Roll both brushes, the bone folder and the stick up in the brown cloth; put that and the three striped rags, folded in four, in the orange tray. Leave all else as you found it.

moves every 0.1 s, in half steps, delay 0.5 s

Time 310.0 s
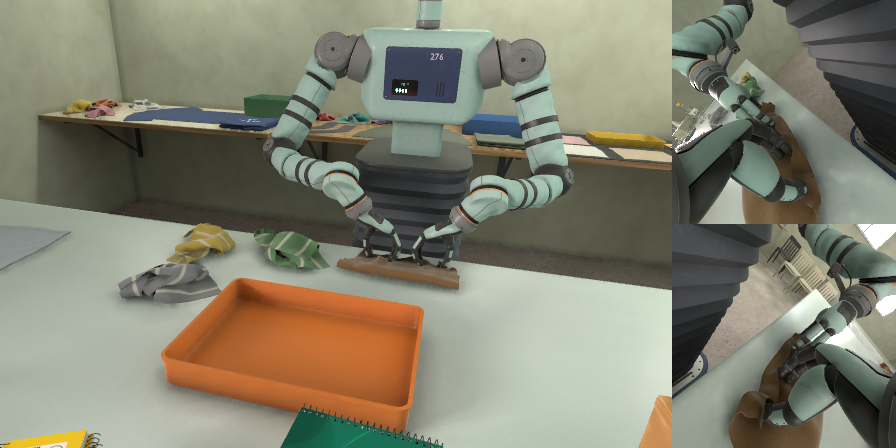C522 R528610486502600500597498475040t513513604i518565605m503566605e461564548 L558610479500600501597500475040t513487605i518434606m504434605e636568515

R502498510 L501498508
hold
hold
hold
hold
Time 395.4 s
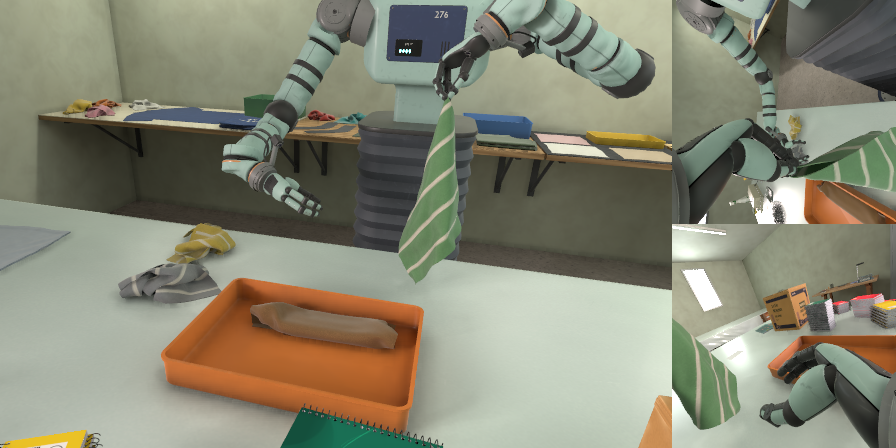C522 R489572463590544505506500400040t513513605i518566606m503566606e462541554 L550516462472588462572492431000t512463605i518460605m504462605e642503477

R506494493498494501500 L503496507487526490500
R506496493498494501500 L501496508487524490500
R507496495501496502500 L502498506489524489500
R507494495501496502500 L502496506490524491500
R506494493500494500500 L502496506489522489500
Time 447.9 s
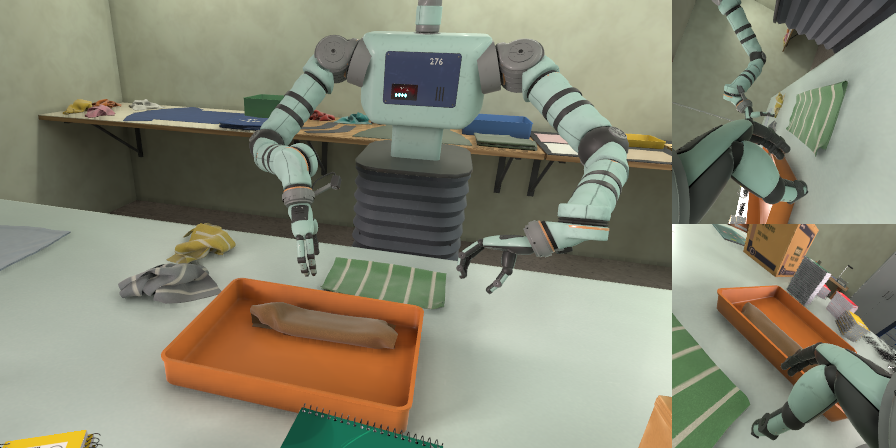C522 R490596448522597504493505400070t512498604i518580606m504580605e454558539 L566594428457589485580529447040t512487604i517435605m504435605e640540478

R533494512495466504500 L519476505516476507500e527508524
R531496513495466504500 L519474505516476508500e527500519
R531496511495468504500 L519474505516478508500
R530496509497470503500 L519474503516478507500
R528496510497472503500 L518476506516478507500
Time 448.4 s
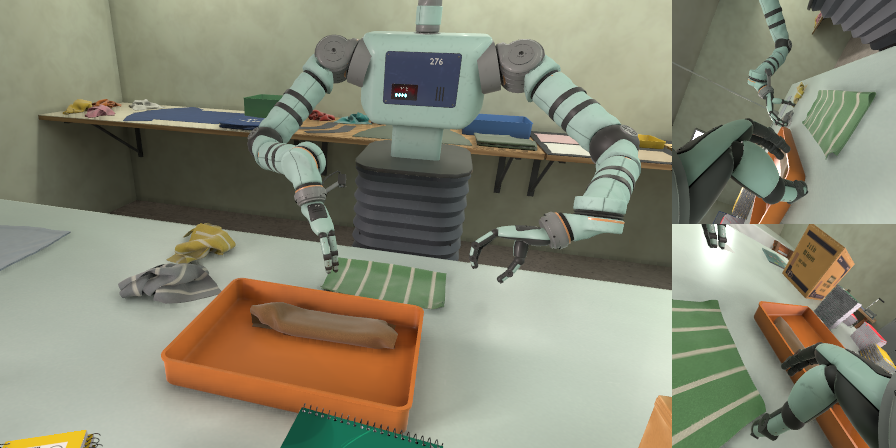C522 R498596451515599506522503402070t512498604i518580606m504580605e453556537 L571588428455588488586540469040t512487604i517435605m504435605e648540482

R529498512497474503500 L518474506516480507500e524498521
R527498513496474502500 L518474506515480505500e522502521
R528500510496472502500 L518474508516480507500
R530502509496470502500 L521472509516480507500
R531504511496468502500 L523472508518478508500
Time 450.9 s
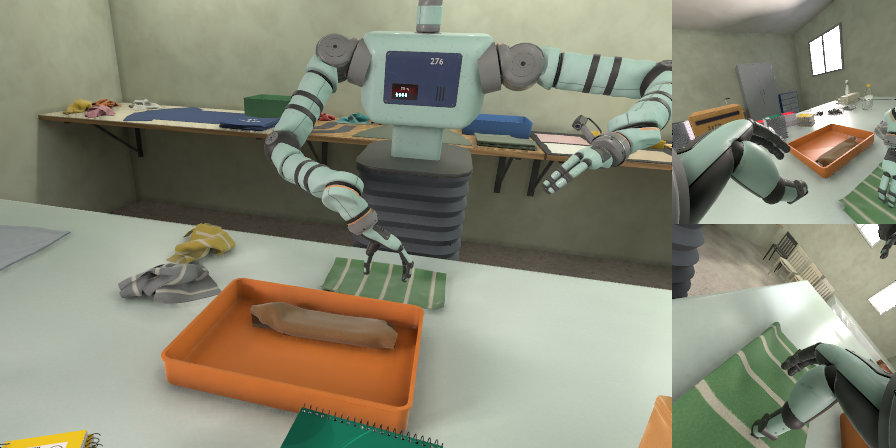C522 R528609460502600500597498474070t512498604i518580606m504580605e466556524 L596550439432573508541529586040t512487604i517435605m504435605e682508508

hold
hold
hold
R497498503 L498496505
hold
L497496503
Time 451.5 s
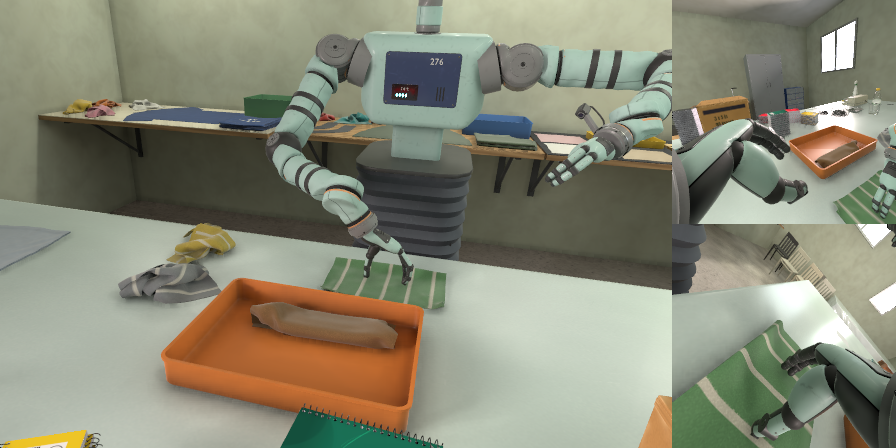C522 R528610460502600500597498475070t512498604i518580606m504580605e466557524 L597547440430570510536524590040t512487604i517435605m504435605e683502509

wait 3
R498498501
R498500501
R499502503
hold
hold
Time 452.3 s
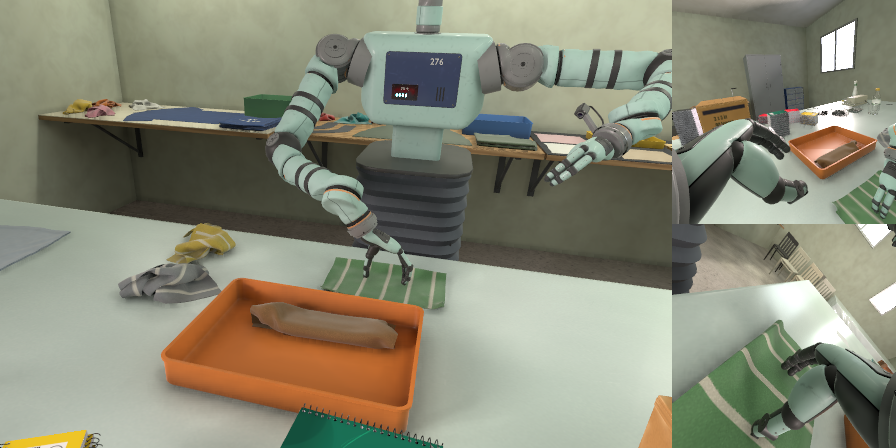C522 R528611460502600500597498475070t512498604i518580606m504580605e466557525 L596547440430570510536524590040t512487604i517435605m504435605e683502509

R499500503
hold
hold
R498498501
R498500501
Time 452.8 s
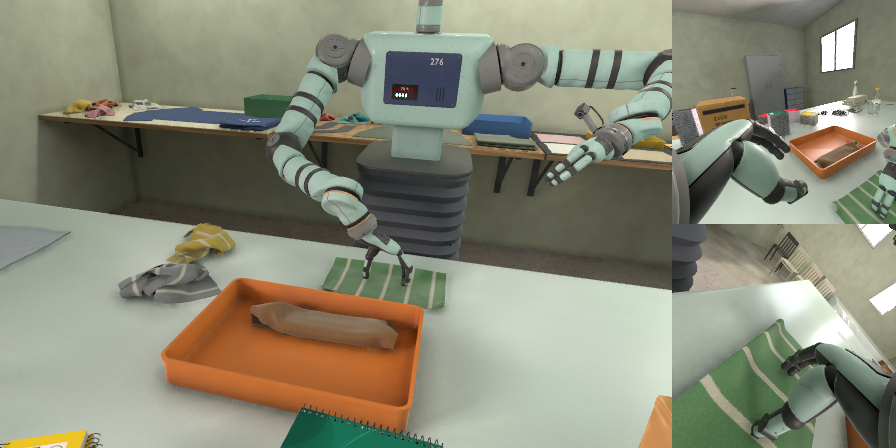C522 R528611460502600500597498475070t512498604i518580606m504580605e467557525 L596547440430570510536524590040t512487604i517435605m504435605e683502509

R499500503t500501500
Rt500501500
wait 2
Rt500502500m500499500
Rt501516501i500491501m500494500
Rt502532498i499481500m500489499
Rt503541493i499474498m500485499
Rt502530493i500481497m500488499
Rt501516495i500485496m500485499
Rt499500501i500494499
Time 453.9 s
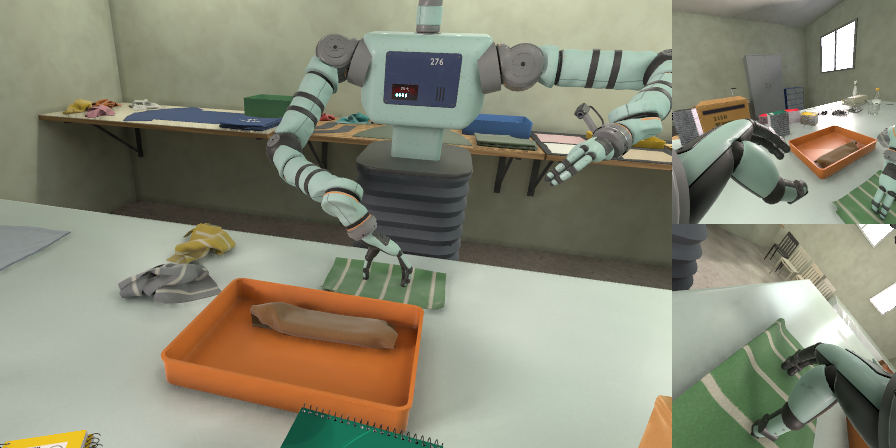C522 R528612460502600500597498475069t512498604i518580606m504580605e467557525 L596547440430570510536524590040t512487604i517435605m504435605e683502509

Rt499495503i500499500m500493500
Rt499489503i500506501m500502501
Rt499479504i501515502m500512502
Rt499473503i501521502m500517502
Rt499476502i501519501m500516501
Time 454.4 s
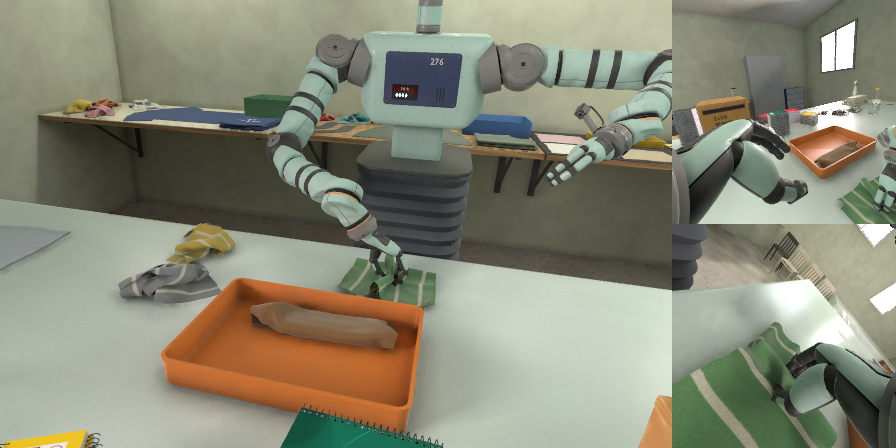C522 R528612460502600500597498475006t515537599i517552603m504560604e467557525 L596547440430570510536524590040t512487604i517435605m504435605e683502509

Rt499479500i500513500m500512500
Rt500485498i500504499m500508499
Rt500490498i500499500m500502500
Rt501500500m500499500
Rt501521500i499489500m500493499
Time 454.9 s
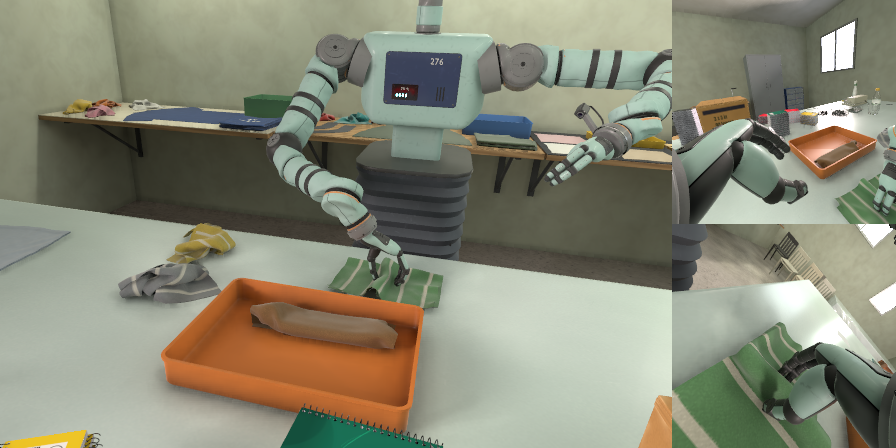C522 R528612460502600500597498475041t513515605i518568606m504569606e467557525 L596547440430570510536524590040t512487604i517435605m504435605e683502509

Rt502537496i499480499m500488499
Rt503541491i499477496m500486498
Rt502528492i500483496m500486498
Rt500509498m500488499
Rt499495503i500499500m500493500
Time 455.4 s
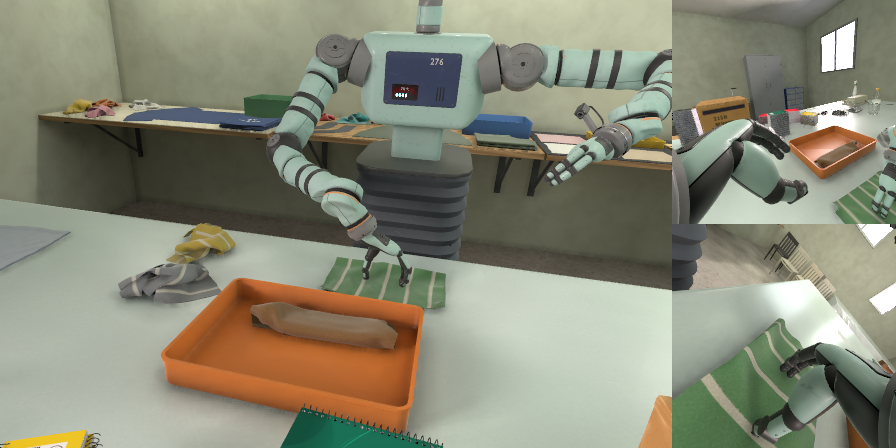C522 R528612460502600500597498475063t513499604i518574605m504577605e467557525 L596547440430570510536524590040t512487604i517435605m504435605e683502509

Rt499492503i500501501m500498501
Rt499485505i500509503m500506502
Rt499477504i501517503m500513502
Rt499477502i501518501m500515501
Rt499480500i501515500m500513500
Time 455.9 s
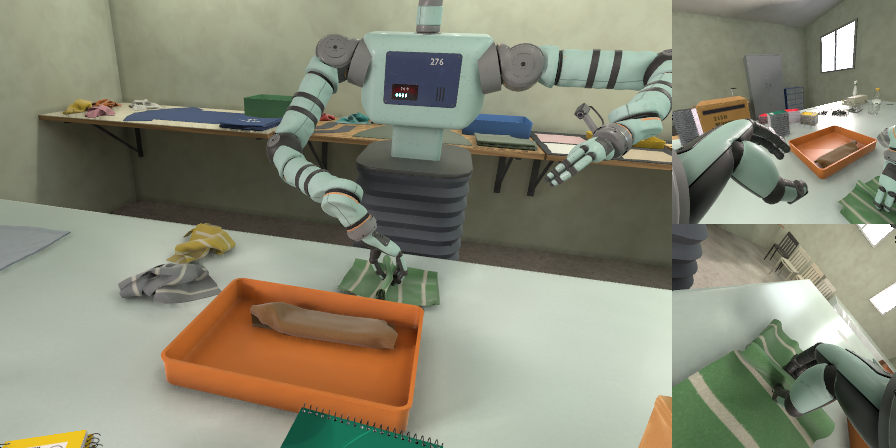C522 R528612460502600500597498475004t515538599i517551602m504557603e467557525 L596547440430570510536524590040t512487604i517435605m504435605e683502509

Rt500484499i500509499m500505500
Rt500489499i500502500
Rt500493500i500499500
Rt500504501i500495500m500496500 L499496503
hold
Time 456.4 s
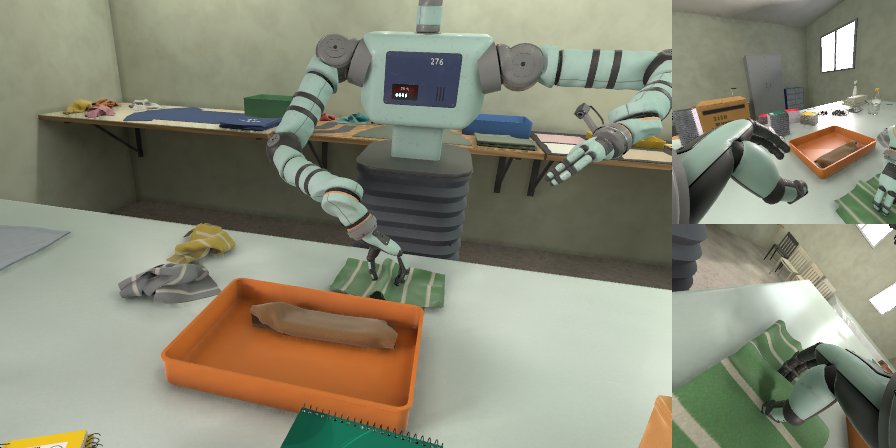C522 R528612460502600500597498475042t513514604i518568605m504569605e467557525 L596547440430570510536524590040t512487604i517435605m504435605e683502509

hold
Rt500506500
hold
Rt500502500i500499500
Rt501515499i500489499m500494499
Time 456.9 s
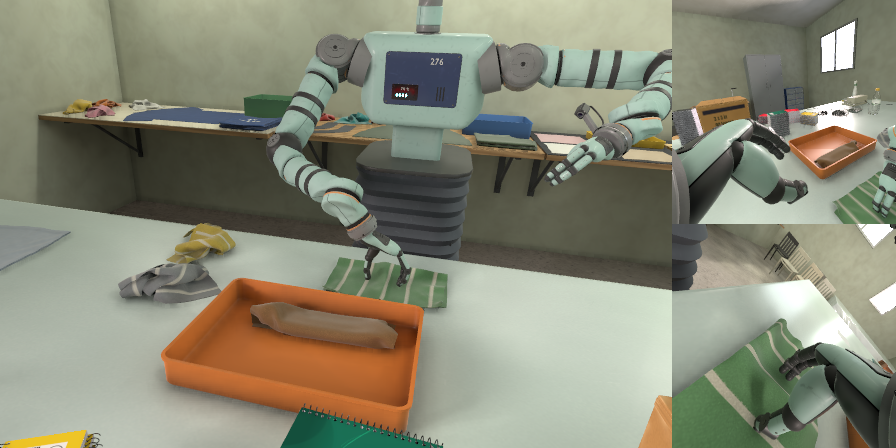C522 R528612460502600500597498475055t513503604i518570605m504570605e467557525 L596547440430570510536524590040t512487604i517435605m504435605e683502509

Rt502529495i499481497m500490498
Rt503538489i499476494m500486497
Rt503529490i499481494m500487497
Rt501510497i500491498m500491499
Rt500502500i500495500m500496501
Rt500498502i500499501m500501502
Rt499489503i500507502m500506502
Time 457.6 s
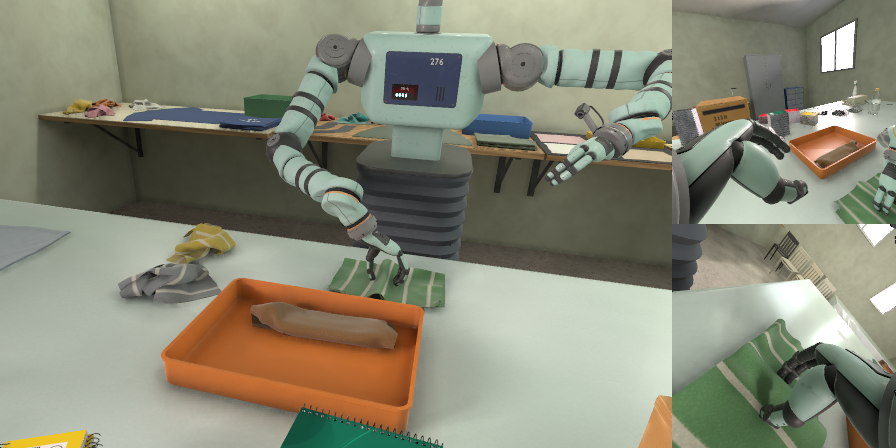C522 R528612460502600500597498475030t513518604i518559604m504563604e467557525 L596547440430570510536524590040t512487604i517435605m504435605e683502509

Rt499484504i501513503m500510502
Rt499485503i501513502
Rt499489502i501509501m500507501
Rt499491501i500506501m500504501
Ri500503500m500503500
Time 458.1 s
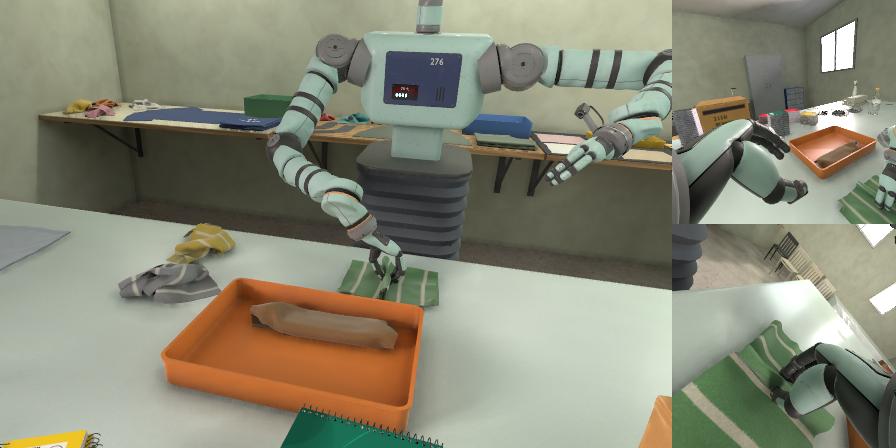C522 R528612460502600500597498475003t514534601i517548603m504551603e467557525 L596547440430570510536524590040t512487604i517435605m504435605e683502509

Rt500494500i499500500m500501500
Ri500499500
Rt500502500i500497500m500497500
Rt501507499i500496499m500498499
Rt502522495i500487497m500494498
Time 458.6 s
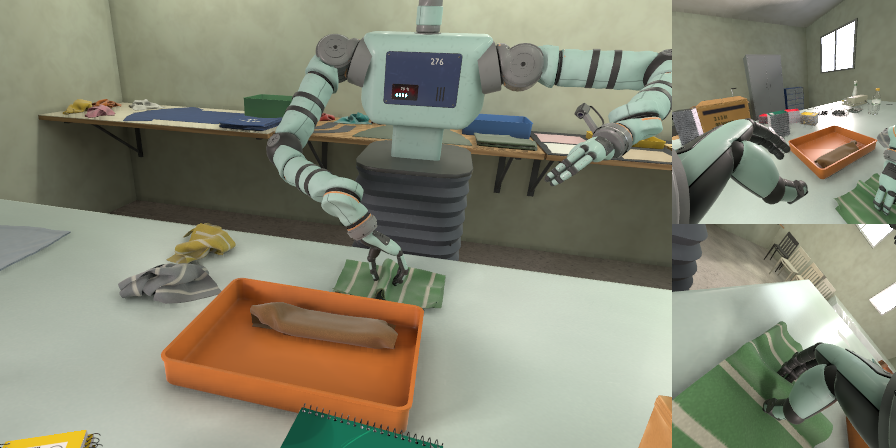C522 R528612460502600500597498475031t513519604i518562605m504562605e467557525 L596547440430570510536524590040t512487604i517435605m504435605e683502509

Rt503534488i500479494m500489497
Rt503532486i499479493m500488497
Rt502517492i499487495m500491498
Rt501510496i499490497m500495499
Rt501508497i500491497
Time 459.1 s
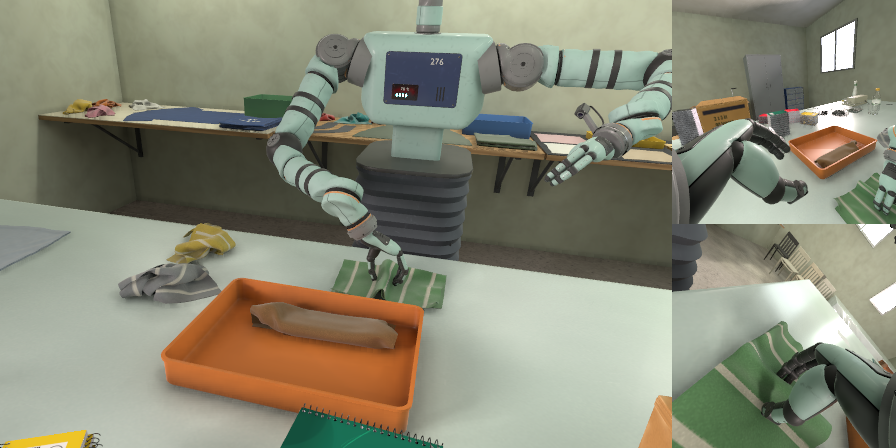C522 R528612460502600500597498475032t513517604i517561605m504561605e467557525 L596547440430570510536524590040t512487604i517435605m504435605e683502509

Rt501510496i500489497m500496499
Rt503519491i500484494m500492498
Rt503521489i500482492m500491497
Rt503523487i500481491m501490496
Rt503524487i500479491m501490496
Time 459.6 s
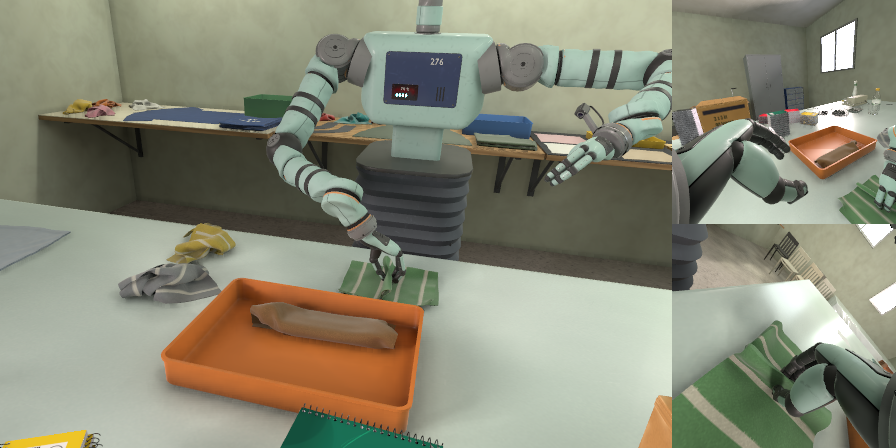C522 R528612460502600500597498475001t513537600i517550603m503551603e467557525 L596547440430570510536524590040t512487604i517435605m504435605e683502509

Rt503524486i499479490
Rm500489495
Rt504525485i501478489
hold
hold
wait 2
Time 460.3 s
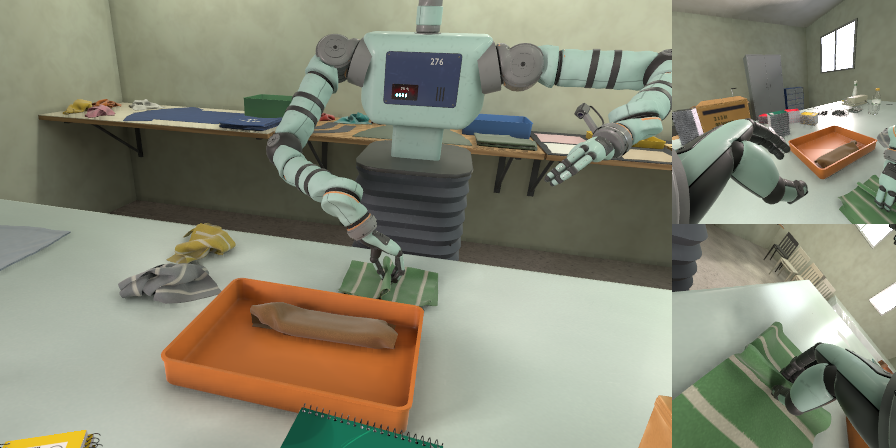C522 R528612460502600500597498475000t513537601i516549604m504550604e467557525 L596547440430570510536524590040t512487604i517435605m504435605e683502509

R499490503
R499478503498498501500
R498464501m502489495
R499456503
R499452503
R499450503i500477489
R499448503500502500500
R498446501500504500500t503526485
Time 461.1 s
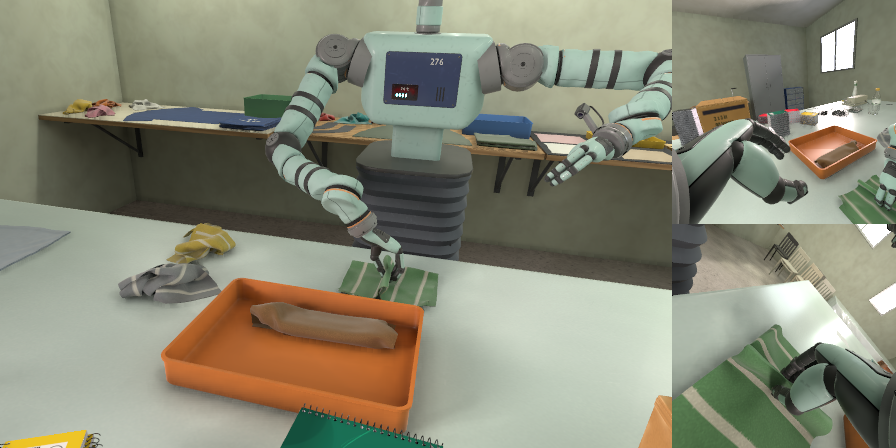C522 R528610460502600499597498475000t513537601i516550605m502549604e466556525 L596547440430570510536524590040t512487604i517435605m504435605e683502509

R496444500499504498500
R493446499501506497500
R493450499501508497500t503527484i498477488m499488494
R493456499499510498500
R490462496498514496500i498476488
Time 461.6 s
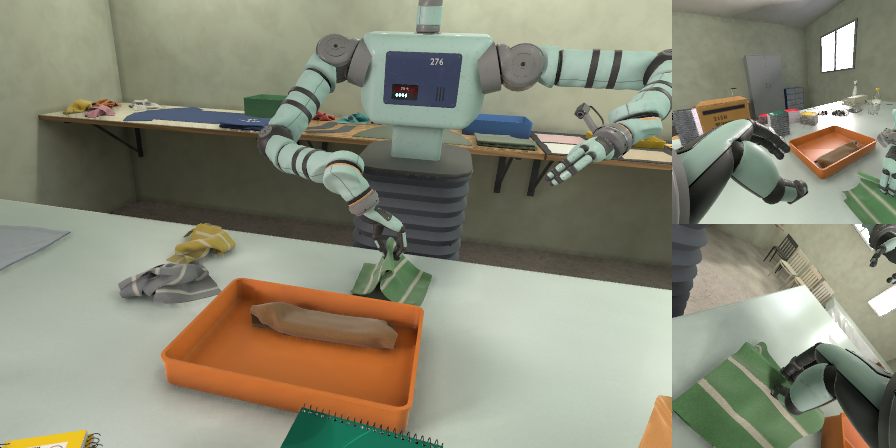C522 R528597460501600499597498475000t514537601i518549605m505549605e461552523 L596547440430570510536524590040t512487604i517435605m504435605e683502509

R486466493498518494500
R484468492498524494500
R480468489496528495500
R478470488496530495500
R478474489495532493500e490506517
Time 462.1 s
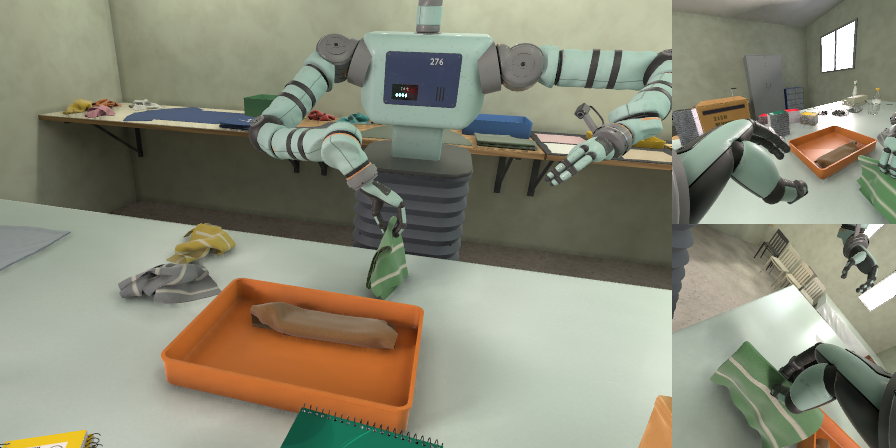C522 R527584459503600499595497468000t515537602i519550605m503549605e457546521 L596547440430570510536524590040t512487604i517435605m504435605e683502509

R478478489495530493500e492508518
R478480489498528494500m502488494e495506513
R484486493498522496500e497504508
R490490496497516497500
R493492499497508499500
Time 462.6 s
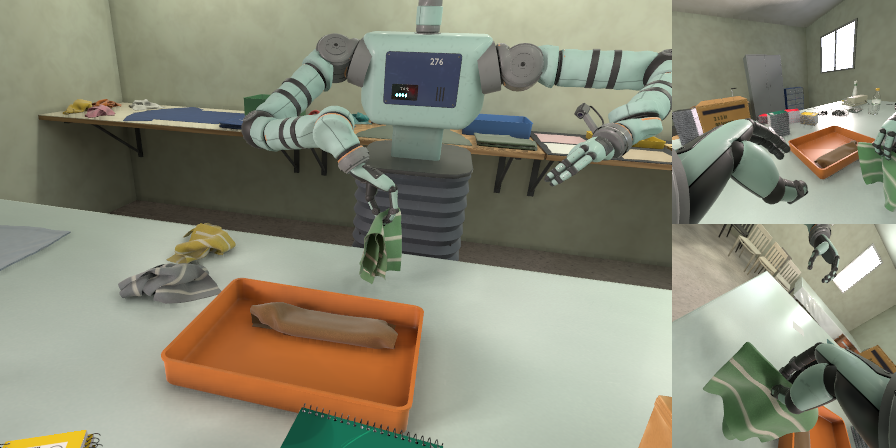C522 R522575456507600495584491447000t514537602i518549605m502549605e452544523 L596547440430570510536524590040t512487604i517435605m504435605e683502509

R496496502
hold
hold
hold
hold
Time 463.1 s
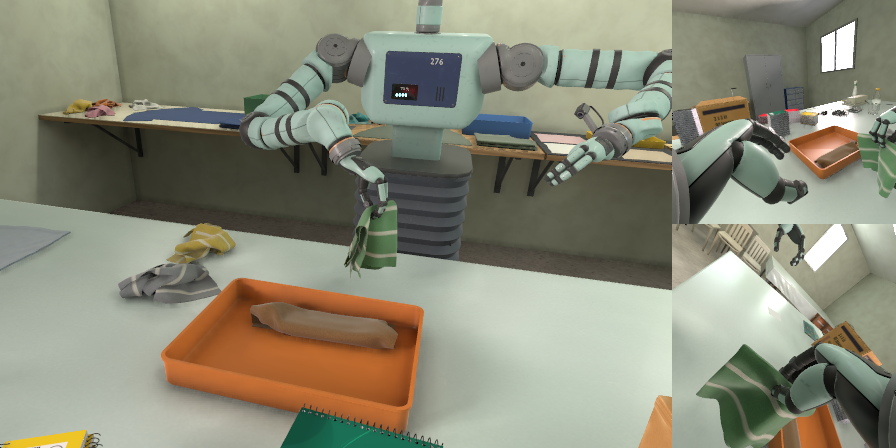C522 R518571453510599490569486429000t513537602i518549605m503550605e450546527 L596547440430570510536524590040t512487604i517435605m504435605e683502509

hold
hold
hold
hold
hold
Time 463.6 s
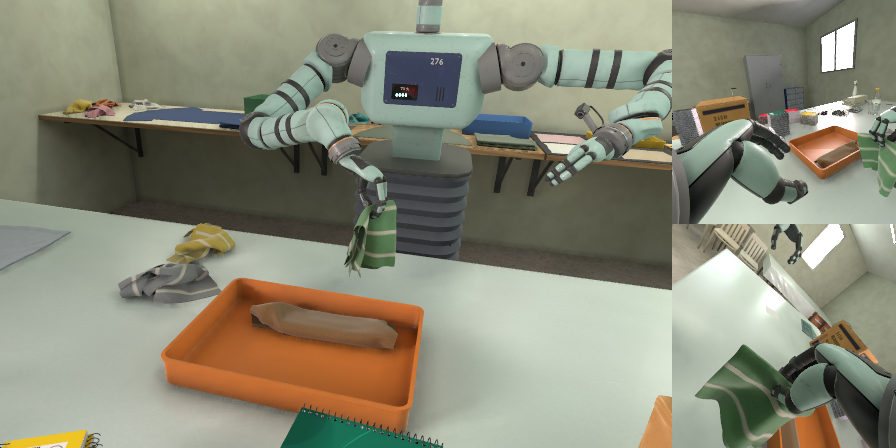C522 R518571453510599490569486429000t513537602i518549605m504550605e450546527 L596547440430570510536524590040t512487604i517435605m504435605e683502509

hold
hold
hold
hold
R492492497497506499500
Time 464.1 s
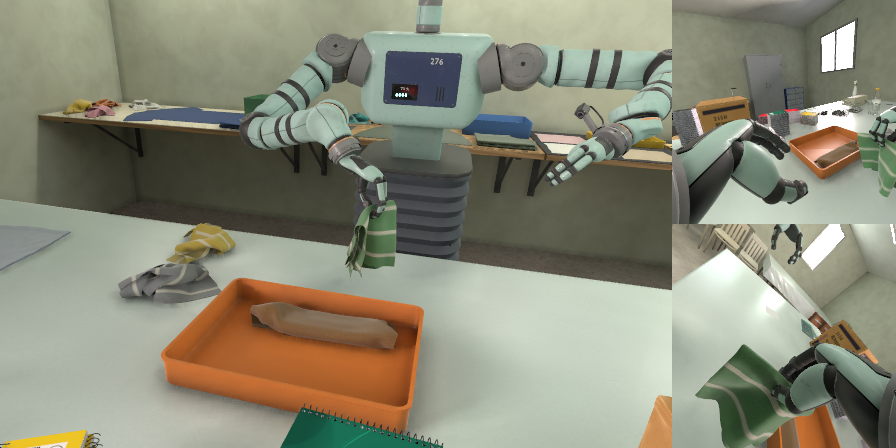C522 R518571453510599490569486429000t513537602i518549605m504550605e450546527 L596547440430570510536524590040t512487604i517435605m504435605e683502509

R485486491497512497500
R477482486496516495500
R473478481491518495500
R469474476491522495500
R465470473491524495500
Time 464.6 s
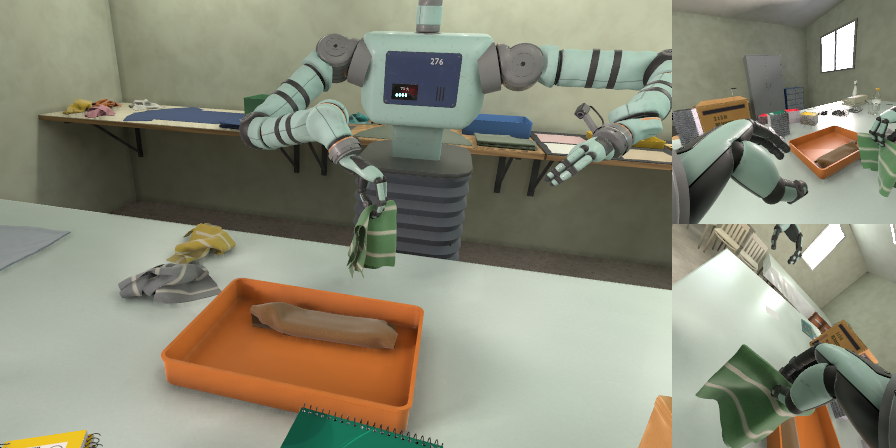C522 R518571453510599490569486429000t513537602i518549605m504550605e450546527 L596547440430570510536524590040t512487604i517435605m504435605e683502509

R462468470489526494500
R459466469486528493500
R458466466484528493500
R457466464485526495500
R460466465485526495500
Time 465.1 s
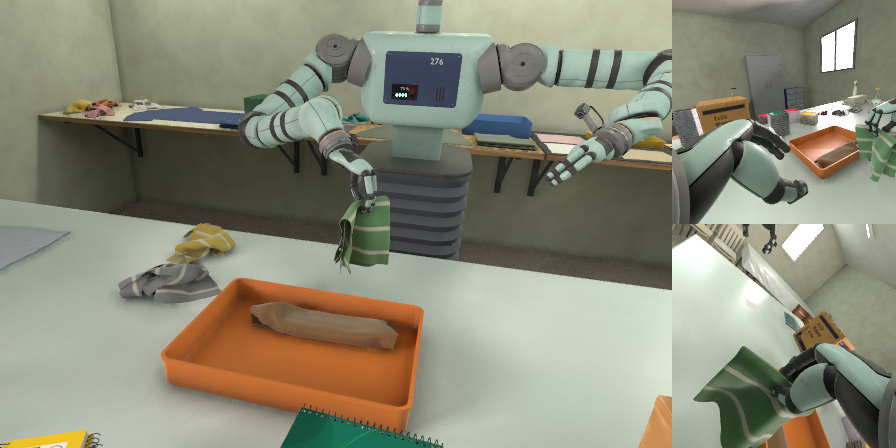C522 R511566447511598483556479420000t513537602i518549605m504550605e449546529 L596547440430570510536524590040t512487604i517435605m504435605e683502509

R460464465485526495500
R460466465485524495500t505527484
R461466464483520496500
R461464464481520497500
R459466463480522499500m500486493
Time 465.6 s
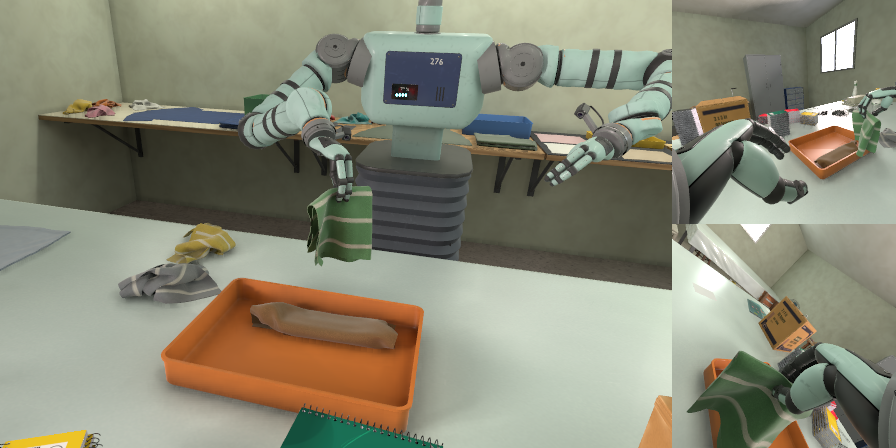C522 R500558437511594469533467412000t513537602i518549605m504550605e449546529 L596547440430570510536524590040t512487604i517435605m504435605e683502509

R459464463478522500500
R460462460478522500500m501486493
R459464458478524500500t506527484
R458464457477522501500
R463466457477520501500
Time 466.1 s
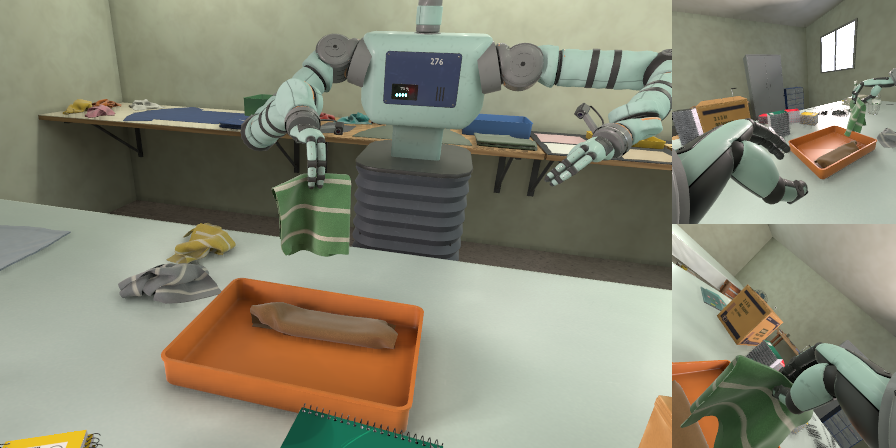C522 R489549426507588454512453413000t512537602i518549605m504550606e451547527 L596547440430570510536524590040t512487604i517435605m504435605e683502509

R465468456477518503500
R466472455478516505500
R470474454478514505500
R472478449478512505500i498476487
R473480446480510504500
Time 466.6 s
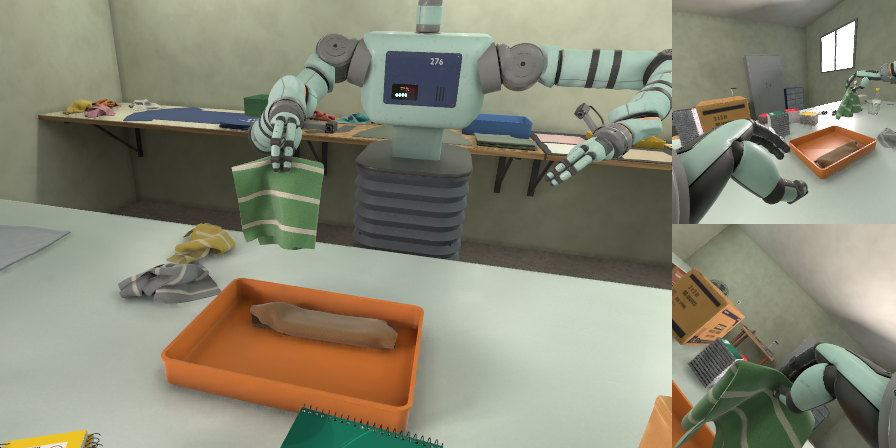C522 R477539413496578437495437423000t511538601i518549605m502551606e457548523 L596547440430570510536524590040t512487604i517435605m504435605e683502509

R479484455484508504500
R484488466486506503500
R491492482
hold
hold
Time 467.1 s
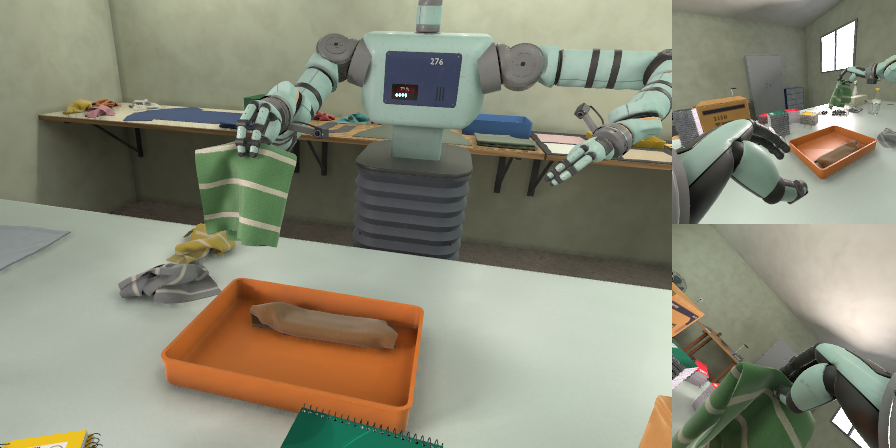C522 R468532399484563424487423438000t511538601i518549605m503551606e465546515 L596547440430570509536524590040t512487604i517435605m504435605e683502509

hold
hold
hold
hold
hold
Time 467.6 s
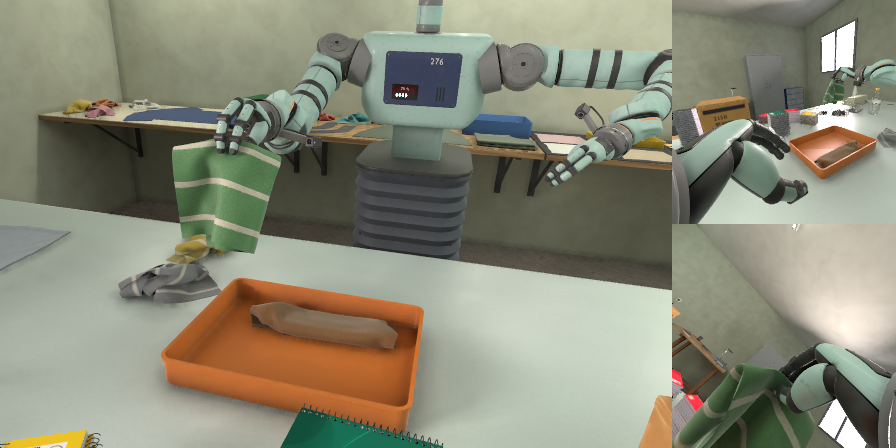C522 R465530390480556420486417446000t511538601i518549605m503551607e470543509 L596547440430570510536524590040t512487604i517435605m504435605e683502509

R500498504
R499506503e507510497 L499504503e500516500
R499516503e513526495 L499516503e500532500
R498528501e512542493 L498526501e502544499
R498538501500502500500e510552492 L498536501500500500500e502552499
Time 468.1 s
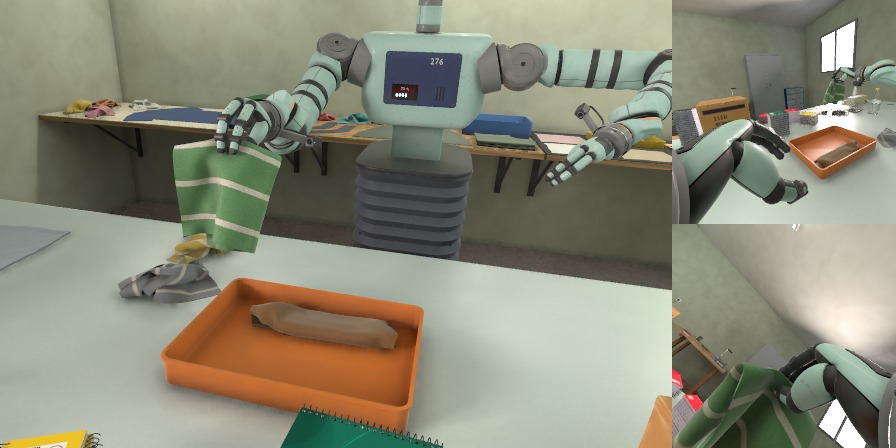C522 R465530390480556420486417446000t511538601i518549605m503551607e470543509 L596547440430570510536524590040t512487604i517435605m504435605e683502509

R498546501e510560494 L498544501502500499500e502558499
R498552501500500500500e513562495 L499550503e500564500
R499546503e508558494 L499546503e500558500
R500538504e504554494 L499538503e501548497
R499534503e503552492 L498532505e501544497
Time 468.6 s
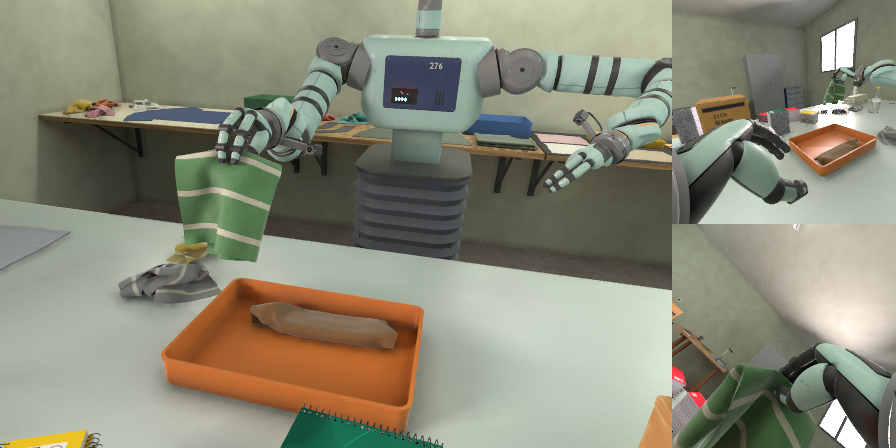C522 R465534390480556420486417446000t511538601i518549605m503551607e472549509 L596551440430570510536524590040t512487604i517435605m504435605e683508509

R499534503e503554490 L497534503e501546497
R499538503e503556490 L499538503e500550496
R499540503e503556490 L499540503e501550497
R497536503e503554490 L499536503e501548497
R497536503500500500500e503554490 L499536503e499550498
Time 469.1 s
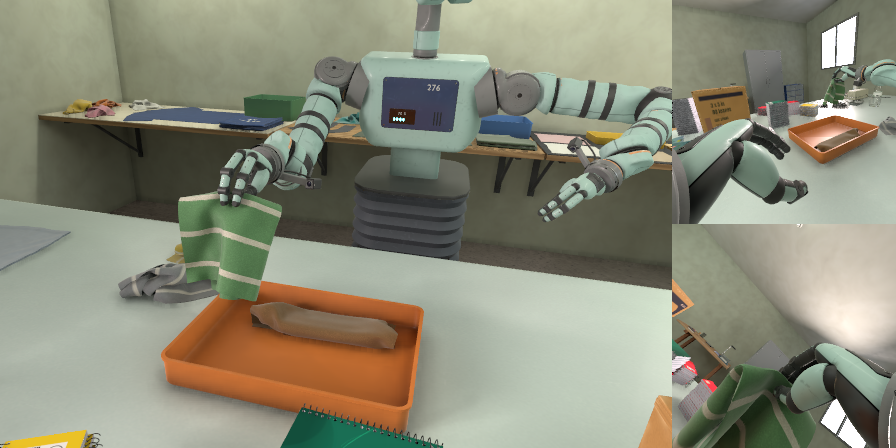C522 R465548390479557420486418445000t511538601i518549605m503551607e474565508 L596565440430571510536523590040t512487604i517435605m504435605e683523509

R499534503e502554488 L497534503e499548498
R499534503e502556488 L497534503e499550498
R499534503e502556488 L499534503e500552500
R499536503e502558488 L500536504e500556500
R499536503e504558488 L500536504e500558500
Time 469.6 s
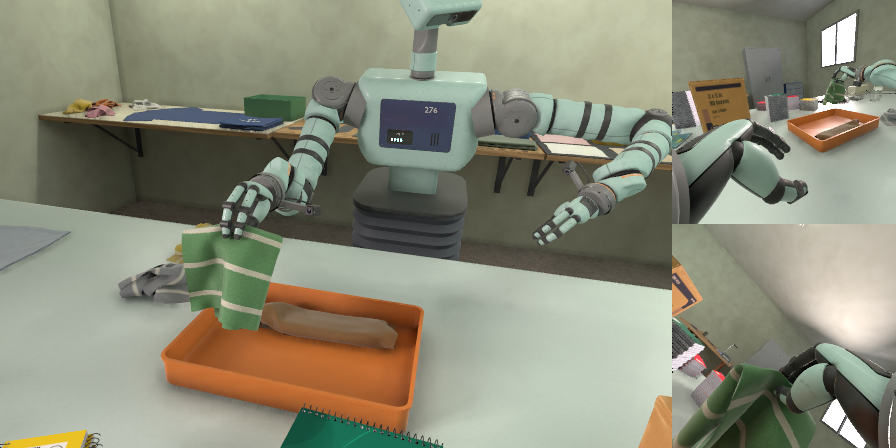C522 R465560390479557420486418445000t511538601i518549605m503551607e475581506 L596576440430571510536523590040t512487604i517435605m504435605e684535509

R499532503e503558486 L499534503e498560501
R500532504e505560485 L499534503e498564501
R493508494 L494512496e498496490 B500500499
Le496492480
hold
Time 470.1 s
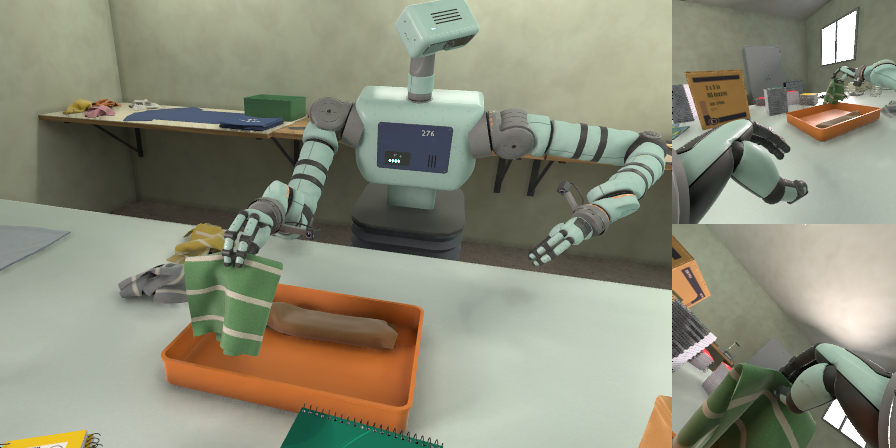C522 R465570390479557420486418445000t511538601i518549605m503551607e475597504 L596586440430571510536523590040t512487604i517435605m504435605e684549510

R496500502
hold
R498494501
R498486501
R498482501
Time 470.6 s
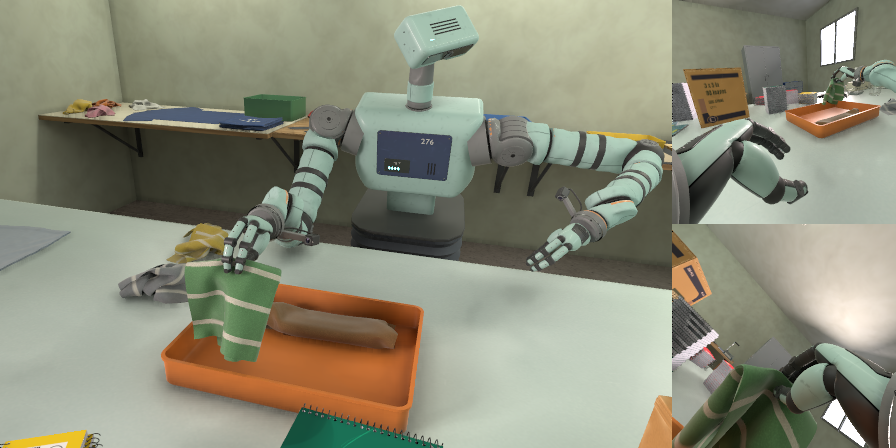C522 R464572390479557420486418445000t511538601i518549605m503551607e475601503 L596589440430570510536523590040t512487604i517435605m504435605e684552510

R500482504
hold
hold
hold
hold
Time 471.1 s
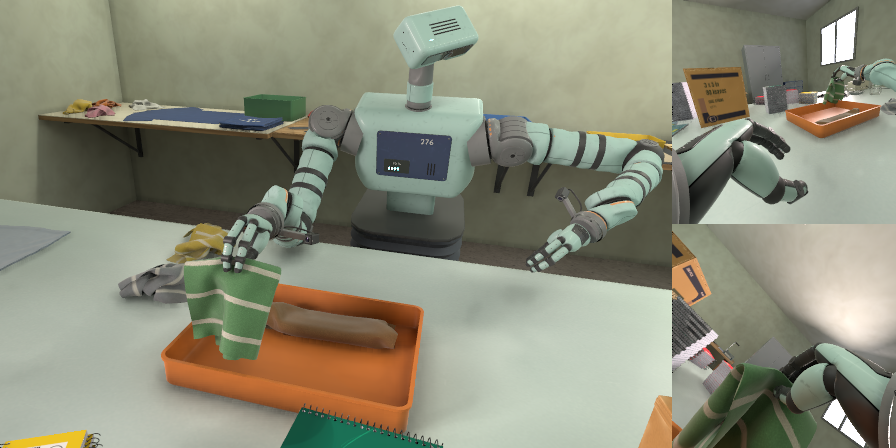C522 R464571390479557420486418445000t511538601i518549605m503551607e475601502 L596589440430570510536523590040t512487604i517435605m504435605e684552510

R499496503
L499498503
hold
hold
hold
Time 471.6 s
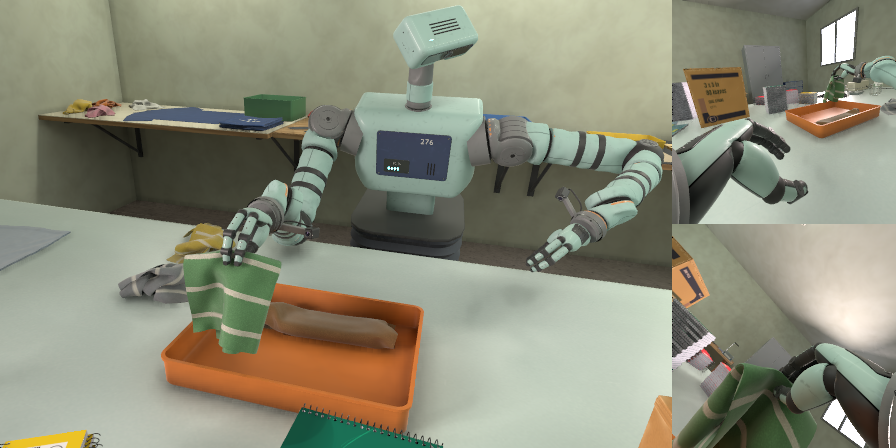C522 R464569390479557420486418445000t511538601i518549605m503551607e474600502 L596589440430570510536523590040t512487604i517435605m504435605e684552510

hold
hold
R499500503 L499494503
R499502503e502490506 L500486504e499510503
Re506480510 L500476504e499512507
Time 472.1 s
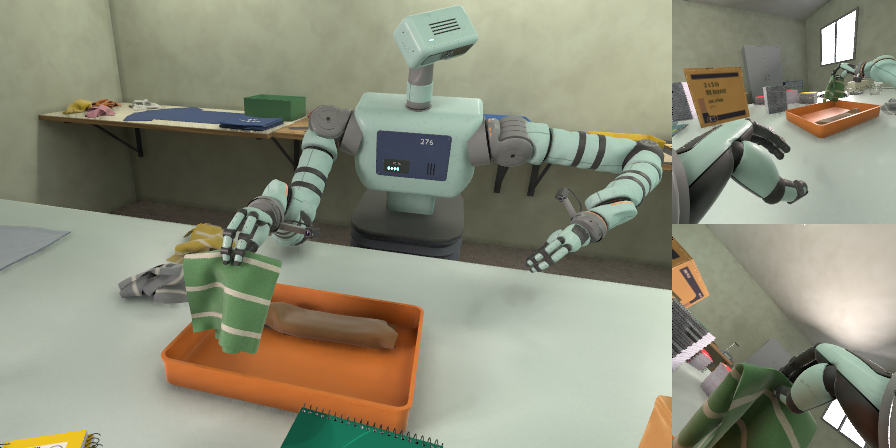C522 R464569390479557420486418445000t511538601i518549605m503551607e474600502 L596590440430570510536523590040t512487604i517435605m504435605e684552510

R499498503e510470513 L500468504498500501500e498502505
Re511464515 L500464504e497492503
Re513460516 L500462504e496484502
R497500503e515458515 L499464503e496482500
Re513458512 L500466500e496482500
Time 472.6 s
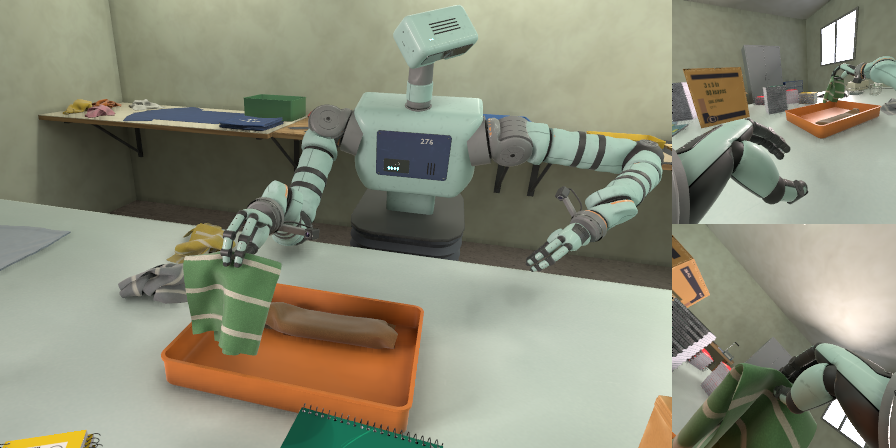C522 R464570390479557420486418445000t511538601i518549605m503551607e474599502 L596588440430570510536523590040t512487604i517435605m504435605e684553510

R499500503e513464510 L501470502e496484500
R499496503e510470504 L499478503e497486497
R499496503e507480501 L498484501e497492497
Re502490499 L498492501501500497500e497500497
Le498504496
